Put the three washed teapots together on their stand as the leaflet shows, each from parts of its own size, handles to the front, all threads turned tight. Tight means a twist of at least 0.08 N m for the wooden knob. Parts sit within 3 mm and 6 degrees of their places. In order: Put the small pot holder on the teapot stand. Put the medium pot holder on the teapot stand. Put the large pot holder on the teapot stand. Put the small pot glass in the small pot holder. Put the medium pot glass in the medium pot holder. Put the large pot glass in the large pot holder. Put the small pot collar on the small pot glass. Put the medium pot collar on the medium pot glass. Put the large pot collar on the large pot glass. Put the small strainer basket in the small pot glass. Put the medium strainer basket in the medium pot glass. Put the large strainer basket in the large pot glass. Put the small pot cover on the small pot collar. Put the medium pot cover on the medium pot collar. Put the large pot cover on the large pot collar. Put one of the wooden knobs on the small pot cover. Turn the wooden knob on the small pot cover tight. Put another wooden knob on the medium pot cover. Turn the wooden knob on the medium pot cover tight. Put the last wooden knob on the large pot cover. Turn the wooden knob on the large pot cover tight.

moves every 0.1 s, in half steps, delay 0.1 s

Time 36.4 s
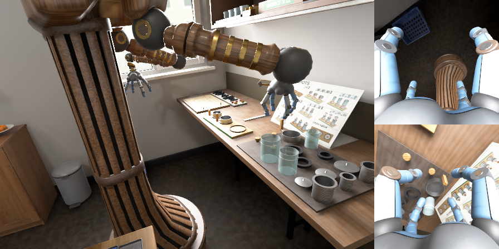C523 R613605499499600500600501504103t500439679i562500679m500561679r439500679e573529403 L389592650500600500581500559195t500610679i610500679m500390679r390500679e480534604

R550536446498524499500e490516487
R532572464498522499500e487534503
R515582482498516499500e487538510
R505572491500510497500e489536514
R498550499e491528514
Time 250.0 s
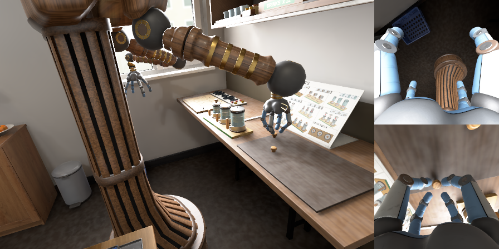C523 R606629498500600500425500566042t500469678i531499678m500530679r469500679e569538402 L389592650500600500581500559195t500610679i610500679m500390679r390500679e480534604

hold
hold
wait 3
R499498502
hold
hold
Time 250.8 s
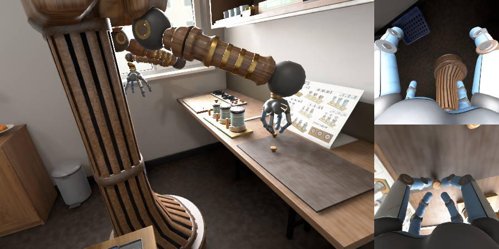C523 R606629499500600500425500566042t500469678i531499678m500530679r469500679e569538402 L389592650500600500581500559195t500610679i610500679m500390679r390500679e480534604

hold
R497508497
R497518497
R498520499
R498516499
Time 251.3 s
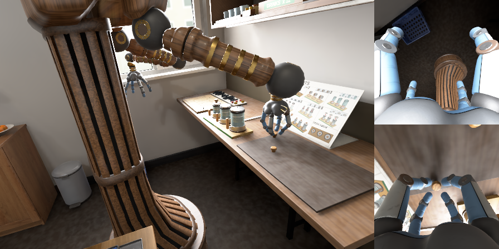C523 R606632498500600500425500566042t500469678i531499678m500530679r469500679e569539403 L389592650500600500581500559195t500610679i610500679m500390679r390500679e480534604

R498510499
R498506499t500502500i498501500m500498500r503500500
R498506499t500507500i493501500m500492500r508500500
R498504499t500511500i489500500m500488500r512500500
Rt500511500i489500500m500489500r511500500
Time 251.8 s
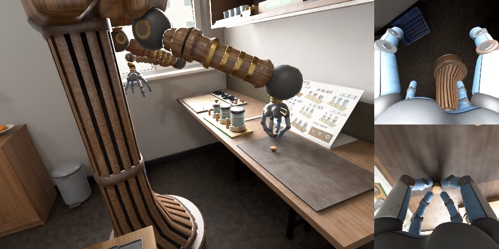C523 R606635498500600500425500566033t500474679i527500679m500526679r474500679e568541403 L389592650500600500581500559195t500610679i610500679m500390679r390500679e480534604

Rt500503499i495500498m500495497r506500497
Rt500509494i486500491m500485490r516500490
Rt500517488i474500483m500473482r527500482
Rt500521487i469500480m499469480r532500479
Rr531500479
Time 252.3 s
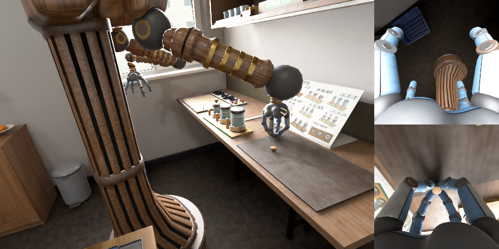C523 R606635498500600500425500566020t500480677i521500677m501520677r481500678e568541403 L389592650500600500581500559195t500610679i610500679m500390679r390500679e480534604

R498494499
R497468500500496500500i470501480
R493440505500488500500e517466501
R486428514500478500500
R478428523498468499500
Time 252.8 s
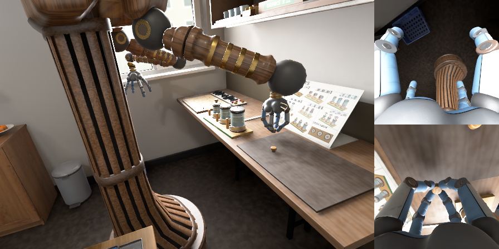C523 R605626499500600500421500561020t500480677i520500677m501520677r481500678e570537402 L389592650500600500581500559195t500610679i610500679m500390679r390500679e480534604

R472436531500464500500
R468446536499462502500
R467456537499462502500
R468462536500464500500e516472531
R468466536500464500500e516472534
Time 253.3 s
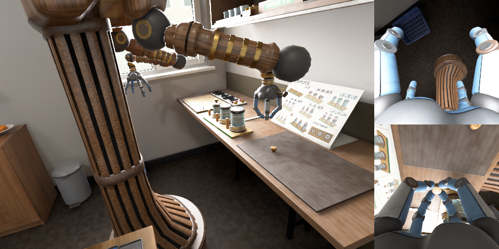C523 R597611509501600500405501530020t500480677i520500677m501520677r481500678e575528407 L389592650500600500581500559195t500610679i610500679m500390679r390500679e480534604

R468468536500464500500
R467470537502464501500
R468474536502464501500
R468476536500464500500
R468478536500464500500
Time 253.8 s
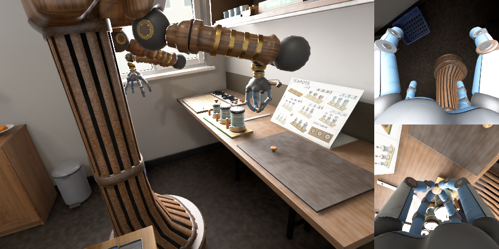C523 R588603520501600500400501495020t500480677i520500677m501520677r481500678e578522415 L389592650500600500581500559195t500610679i610500679m500390679r390500679e480534604

R467480537499464502500
R468480536500464500500e507480542
R468480536502464501500
R466480534502464501500t500521487r530499480
R466482534500464500500
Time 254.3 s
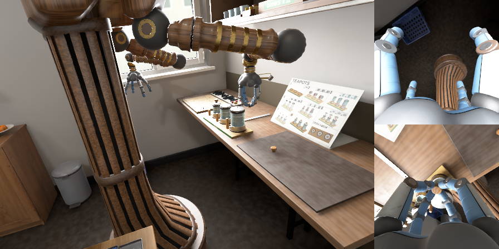C523 R579598530500600500408500460020t500480677i520500677m501520677r481500678e580517425 L388592650500600500581500559195t500610679i610500679m500390679r390500679e480534604

R467480537500464500500
R467482537502464501500
R467482537502464501500
R464482540500464500500e499482551
R461482541501464498500e498480553
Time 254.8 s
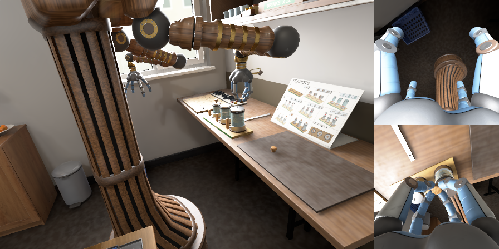C523 R570593542500600500428500431020t500480677i520500677m501520677r481500678e580514436 L388592650500600500581500559195t500610679i610500679m500390679r390500679e480534604

R461484541501464498500
R461484543502464501500
R458488548502464501500
R455492551500464500500m498471481
R451504553500464500500e484498567
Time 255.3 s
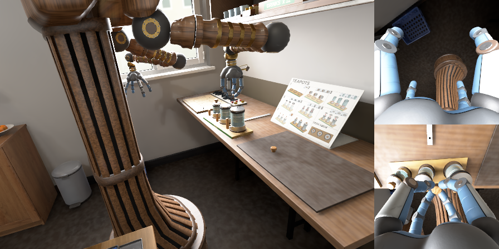C523 R559590555500600500457500410020t500480677i520500677m501520677r481500678e579510451 L388592650500600500581500559195t500610679i610500679m500390679r390500679e480534604

R454518550503468500500e482504563
R469528531503480500500
R488530511
R498524499
R501514496
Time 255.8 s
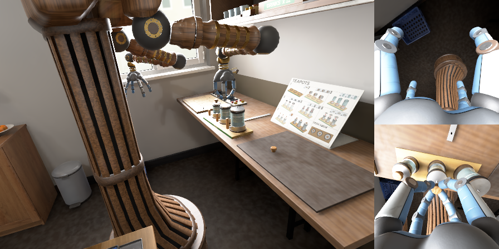C523 R551596565500600500475500403020t500480677i520500677m500520677r481500678e575512463 L388592650500600500581500559195t500610679i610500679m500390679r390500679e480534604

R500506497
hold
R497500497
hold
hold
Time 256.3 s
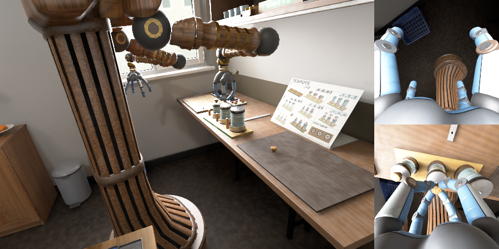C523 R550598565500600501475501403020t500480677i520500677m500520677r481500678e575513463 L388592650500600500581500559195t500610679i610500679m500390679r390500679e480534604

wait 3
R500498497
hold
hold
R501502496
R500506497498500499500
R500508497
R500510497
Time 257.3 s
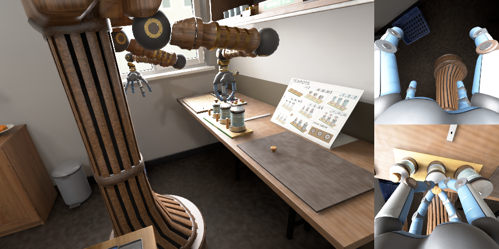C523 R551599564500600500475500403020t500480677i520500677m500520677r481500678e575514463 L388592650500600500581500559195t500610679i610500679m500390679r390500679e480534604

R498510496m499471482r530498480
R498508496
R500508497
R500508497
R498506499
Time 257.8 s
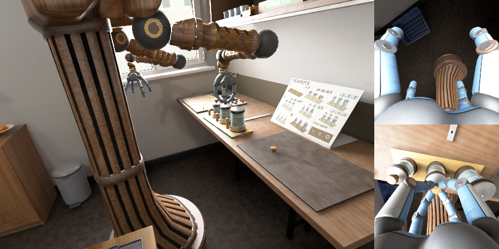C523 R551602564500600500475500403020t500480677i520500677m500520677r481500678e574515464 L388592650500600500581500559195t500610679i610500679m500390679r390500679e480534604

R498504499499500502500
hold
hold
R498504496
R498506496500504500500
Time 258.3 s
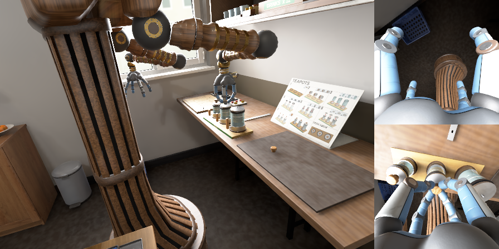C523 R551602564500600499475499403020t500480677i520500677m500520677r481500678e574516464 L388592650500600500581500559195t500610679i610500679m500390679r390500679e480534604

R498506496500526500500
R498506496500552500500e496510505
R500506497500572500500
R500506497500586500500
R498506496500592500500e493524502
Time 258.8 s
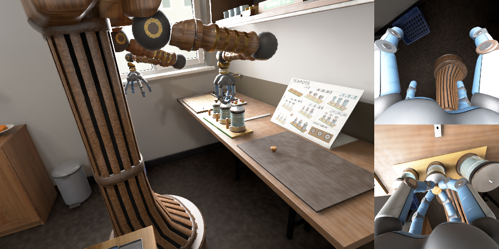C523 R551602564500600500436500423020t500480677i520500677m500520677r481500678e574517463 L388592650500600500581500559195t500610679i610500679m500390679r390500679e480534604

R498506496500594500500
R498506496499594502500
R498506496499592502500e492526504
R497506497500594500500
R497506497500596500500
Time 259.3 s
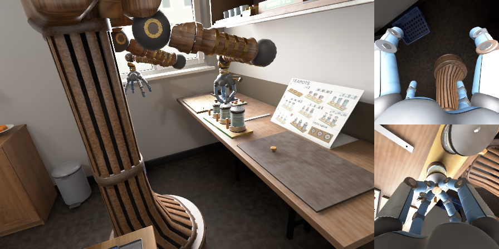C523 R551602564499600500400499502020t500480677i520500677m500520677r481500678e572524462 L388592650500600500581500559195t500610679i610500679m500390679r390500679e480534604

R498506496500596500500e489530501
R498506496499598502500
R497506497499598502500e487530503
R497506497500596500500
R498506496500596500500
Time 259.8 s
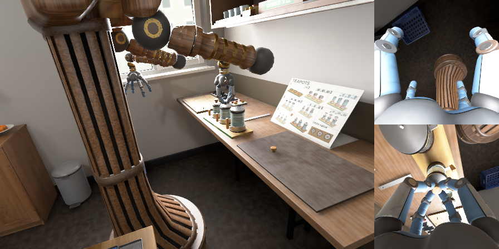C523 R551602564500600500442500582020t500480677i520500677m500520677r481500678e570531461 L388592650500600500581500559195t500610679i610500679m500390679r390500679e480534604

R498506496500598500500e484534500
R497506497500598500500
R497506497500598500500e482534503
R497506497500598500500
R497506497500596500500
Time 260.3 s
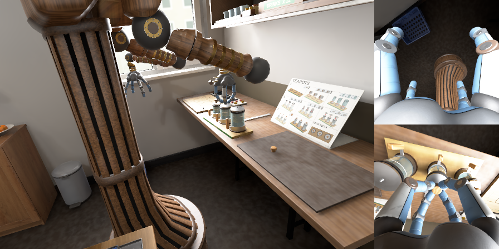C523 R551602564500600500532500595020t500480677i520500677m500520677r481500678e566540461 L388592650500600500581500559195t500610679i610500679m500390679r390500679e480534604

R497506497500596500500e479536503
R497506497500598500500
R500506497500598500500e476536504
R498506496501600498500
R497506497501602498500t500522486m499472482r530499480e471538507
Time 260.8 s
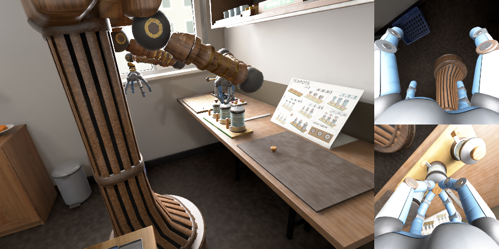C523 R551602564500600500595500530020t500480677i520500677m500520677r481500678e560549462 L388592650500600500581500559195t500610679i610500679m500390679r390500679e480534604

R497506497500602500500
R500506497500600500500e470534511
R500506497500590500500e489512504
R498506496500572500500t500519488i473500482m499474484r528499482e513484500
R498504496498544499500t500509495i487500493m499488494r513499493e518478500
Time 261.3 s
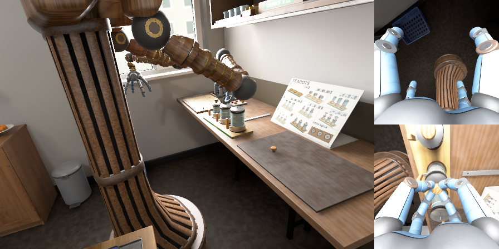C523 R551602564500600500582500443020t500481677i520500677m500520677r481500678e554557463 L388592650500600500581500559195t500610679i610500679m500390679r390500679e480534604

R500500497500518500500t500499500i500500501m500500501r500500501
R500498497t500499500i501500500m500501500r499500500
R498496496t500499500i501500500m500501500r499500500
R498496496t500499499i502500499m500502499r498500499
Rt500497499i503500499m500503499r497500499
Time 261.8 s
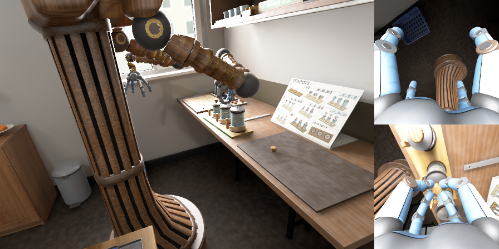C523 R551601564500600500574500432025t500478678i523500678m501522678r478500679e556555463 L389592650500600500581500559195t500610679i610500679m500390679r390500679e480534604

R500496497501480498500t500496499i503500499m500503499r497500499e521468499
R500496497501454498500t500497500i503500500m500504500r495500500e534450497
R501496496500430500500t500498502i503500501m500504501r496500501
R500498497499412502500t500498502r497500501e523462501
R500498497500404500500i502500501r498500501
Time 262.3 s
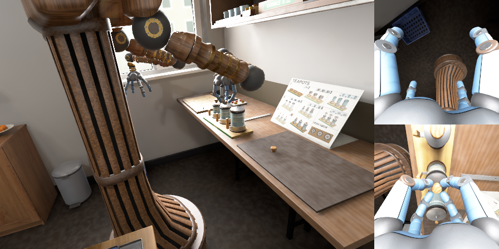C523 R550601564501600500595499468034t500473678i527500677m501527678r473500678e561548462 L388592650500600500581500559195t500610679i610500679m500390679r390500679e480534604

R500498497502404501500t500499501e521464499
R500498497500402503500i501500501
R501496498500402500500t500499500e516464503
R498498499500404500500
R498498496500406500500m499501501e513468503
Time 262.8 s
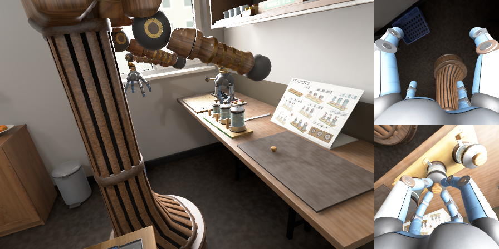C523 R551601564501600500581499559036t500472679i529500679m501528678r472500679e567537461 L389592650500600500581500559195t500610679i610500679m500390679r390500679e480534604

R500498497502406501500
R500498497499406502500
R500498497499408502500e509470508
R500498497500412500500
R500498497500416500500e502492504
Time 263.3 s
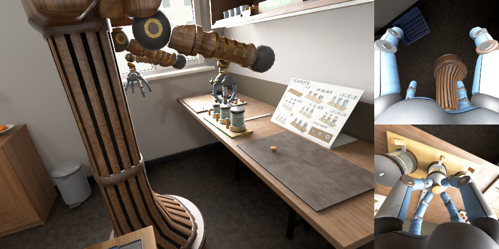C523 R551601564500600500504500600038t500471679i529500679m500529679r472500679e571529462 L388592650500600500581500559195t500610679i610500679m500390679r390500679e480534604

R498498499500416500500
R498498499502412501500
R500498497502408501500e506476505
R498498496500406500500
R500498497500406500500
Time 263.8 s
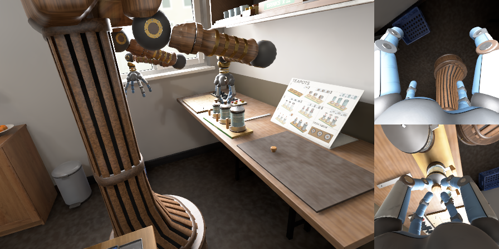C523 R551601564499600500426499568038t500471679i529500679m500529679r472500679e572525462 L388592650500600500581500559195t500610679i610500679m500390679r390500679e480534604

R498498496500408500500e504478508
R500498497500408500500
R500498497500406500500e502478510
R498498496500406500500
R500496497503408500500e503480505
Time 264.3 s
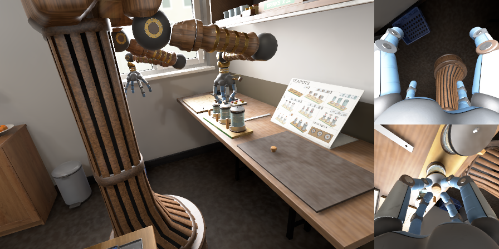C523 R551601564500600499402499483038t500471679i529500679m500529679r472500679e573518464 L388592650500600500581500559195t500610679i610500679m500390679r390500679e480534604

R498498499502408501500
R500498497500406500500
R500498497500406500500e500486510
R500498497500412500500t500504500i496500500m500495500r504500500
R500498497500426500500t500510500i490500500m500489500r510500500e501486506
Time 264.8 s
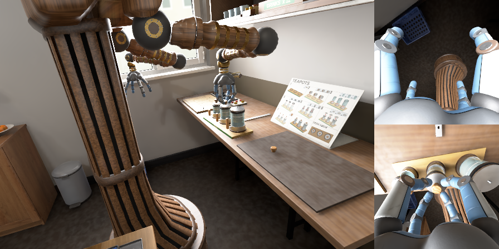C523 R551601565500600499453499412038t500471679i528500679m500529679r472500679e574513465 L388592650500600500581500559195t500610679i610500679m500390679r390500679e480534604

R498500496502446501500t500505500i496500499m500496499r504500499
R500500497502472501500t500508496i487500494m500487493r513500494
R500504497t500516490i476500486m500475485r524500486
R500506497t500523486i468500479m500467479r532500479
R500508497t500521487i469500480r531500480
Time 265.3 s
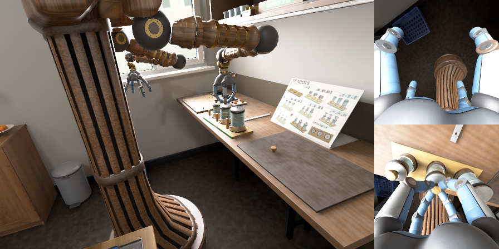C523 R551602564500600499485499401020t500480677i520500677m500520677r480500677e574511465 L388592650500600500581500559195t500610679i610500679m500390679r390500679e480534604

Rm500469480
hold
hold
R500506497500528500500
R498506496500558500500e497512500
R498508496500576500500
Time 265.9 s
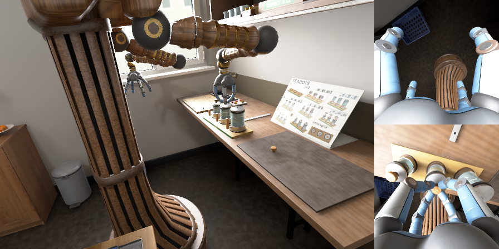C523 R551602564500600499477499403019t500480677i520500677m500519677r481500677e574512465 L388592650500600500581500559195t500610679i610500679m500390679r390500679e480534604

R500508497500588500500
R500508497500594500500e496522499
R498508496498596499500e495518503
R500508497498596499500e493524502
R500508497500596500500e494526498
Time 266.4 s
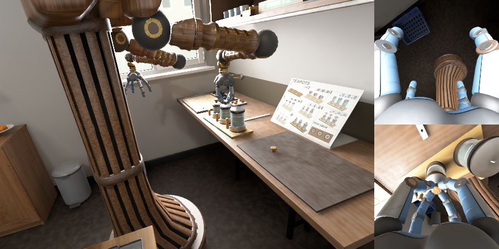C523 R551602564500600500413500451019t500480677i520500677m500519677r481500677e574516464 L388592650500600500581500559195t500610679i610500679m500390679r390500679e480534604

R498508496500596500500e494526498
R498508496500596500500e493528499
R500508497500596500500e492528501
R498508496500594500500m500470481e492528501
R498508496500594500500e490530500
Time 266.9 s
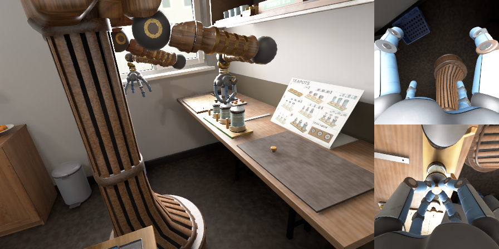C523 R551602564499600500408499540019t500480677i520500677m500519677r481500677e573522463 L388592650500600500581500559195t500610679i610500679m500390679r390500679e480534604

R498508496500596500500e490530500
R500508497500596500500e489532501
R498508496499596502500e489532501
R498508496500596500500e487532503
R500508497500594500500e486534501
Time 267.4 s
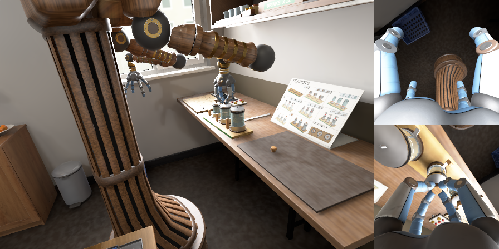C523 R551602564499600500475499597019t500480677i520500677m500519677r481500677e571529461 L388592650500600500581500559195t500610679i610500679m500390679r390500679e480534604

R498508496500594500500e486534501
R498508496500596500500e485534503
R498508496500598500500e482536503
R498508496500600500500e481538505
R500508497500600500500e479538506
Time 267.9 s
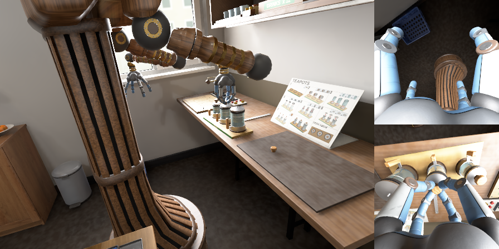C523 R551602564500600501562499579019t500480677i520500677m500519677r481500677e567537461 L388592650500600500581500559195t500610679i610500679m500390679r390500679e480534604

R497508497500600500500e478538505
R497508497500600500500e476538506
R498508496500600500500e475538508
R498508496500600500500e474538507
R500508497500598500500e475534508
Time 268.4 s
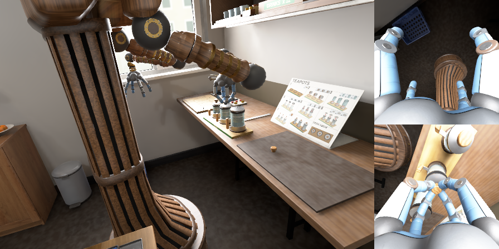C523 R551602564500600500600500495019t500480677i520500677m500519677r481500677e562547461 L388592650500600500581500559195t500610679i610500679m500390679r390500679e480534604

R500508497500584500500e492508506
R498506496498566499500t500516491i476500486m500477487r523500486e499498504
R498504496498538499500t500506497i492500496m500492496r508500496
Rt500499500i501500500m500501500r499500500
R500500497t500499500i501500500r499500500
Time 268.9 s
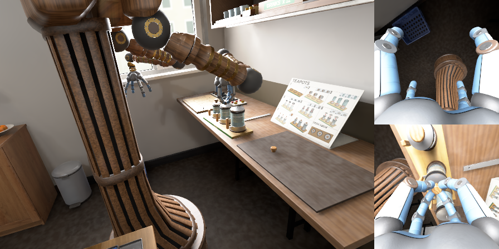C523 R551602564500600500574499433020t500480677i520500677m500520677r480500677e559550462 L388592650500600500581500559195t500610679i610500679m500390679r390500679e480534604

Rt500498500i501500500m500501500r499500500
R500498497t500498500i502500500m500502500r498500500
R498496499500496500500t500497499i503500499m500503499r497500499
R497496497502474501500i503500499
R498498496502448501500t500498500i503500500m500504500r497500500e514480499
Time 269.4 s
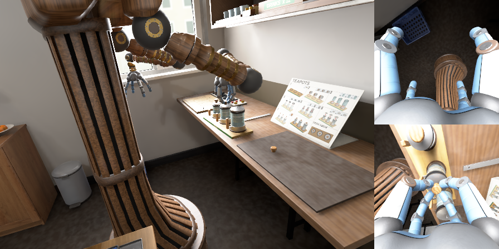C523 R551602565500600499577499436028t500476677i524500677m500523677r476500677e559550463 L389592650500600500581500559195t500610679i610500679m500390679r390500679e480534604

R500498497501424498500t500498501i503500501m500504501r497500501
R500498497500410500500t500497502i503500502m500503502r497500502e521464499
R500498497500404500500m500502502r497500502
R500498497500402500500e520464501
R500498497500402500500m500501500
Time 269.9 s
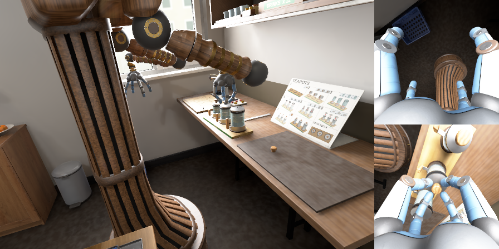C523 R551602564501600500599499511036t500472679i528500679m500528679r472500679e564543461 L388592650500600500581500559195t500610679i610500679m500390679r390500679e480534604

R500498497500402503500e516466500
R500498497500404503500i501500500
R500498497500406500500e512468505
R500498497500406500500
R500498497500408500500e511470506
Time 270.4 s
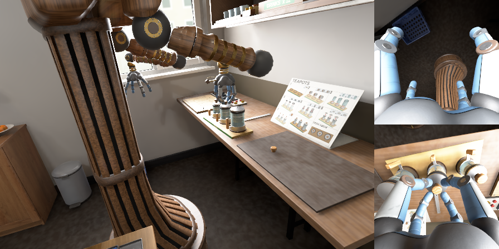C523 R551602564500600500549499587037t500472679i529500679m500529679r472500679e569533461 L388592650500600500581500559195t500610679i610500679m500390679r390500679e480534604

R498500496500408500500
R500496497502406501500
R500498497499406502500e506474508
R501498498500408500500
R498498499500408500500e505476507
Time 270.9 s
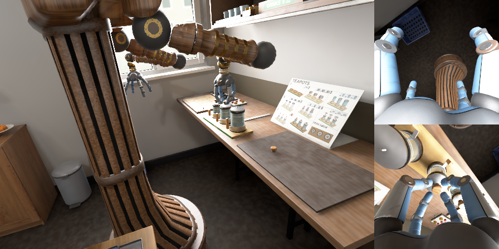C523 R551602564500600500462500592037t500472679i529500679m500529679r472500679e572526462 L388592650500600500581500559195t500610679i610500679m500390679r390500679e480534604

R500498497500406500500
R498498496500406500500e504476508
R497498497502408501500
R500496497500408500500
R500500497500406500500e502480510
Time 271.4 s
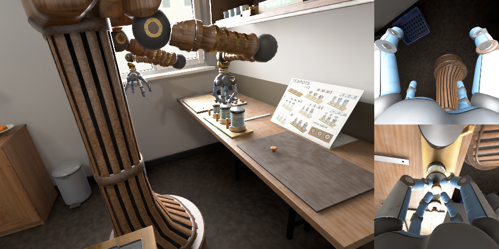C523 R551602564499600500404499526037t500472679i529500679m500529679r472500679e573519463 L388592650500600500581500559195t500610679i610500679m500390679r390500679e480534604

R500498497500406500500
R500498497500408500500
R500498497502408501500e502480507
R500498497502406501500
R500498497500406500500
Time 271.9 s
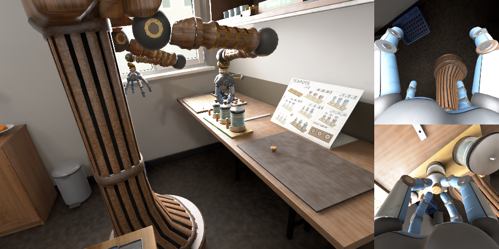C523 R551602564500600499420499440037t500472679i529499679m500529679r472500679e574513464 L388592650500600500581500559195t500610679i610500679m500390679r390500679e480534604

R500498497500410500500t500502500i498500500m500498500r502500500e499488507
R500496497500420500500t500508500i493500500m500492500r508500500
R498498496501434498500t500511500i488500500m500488500r511500500
R498502496502462501500t500505498i492501497m500492497r508500497
R500502497502488501500t500512492i482501489m500482489r518500489
